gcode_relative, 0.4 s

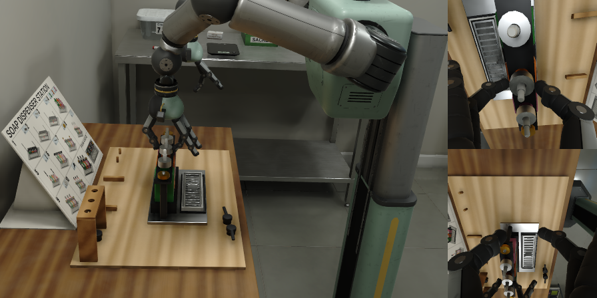R 461 -240 252, 0 0 -100, -100 -8 0, 42, tips 0 -31 145, 23 101 131, 0 29 146, -23 103 129. L 510 3 169, 0 0 -100, 98 -18 0, 33, tips 0 25 145, 23 -86 142, 0 -25 146, -23 -86 142. Base. Camera 453 1257 764, -7 -90 -43, -100 5 6

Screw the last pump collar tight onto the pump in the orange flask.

T1 G91 G1 X-0.2 Y-0.3 Z0.0 A0.0 B0.0 C0.0 S41.6
T2 G91 G1 X-0.3 Y0.3 Z-2.6 A-0.1 B-0.1 C44.8 S15.2
T2 M100 (thumb) 0.0 -9.0 -2.9
T2 M100 (index) 0.0 -10.2 -8.8
T2 M100 (middle) 0.0 12.4 -4.1
T2 M100 (ring) 0.0 -12.3 -9.2
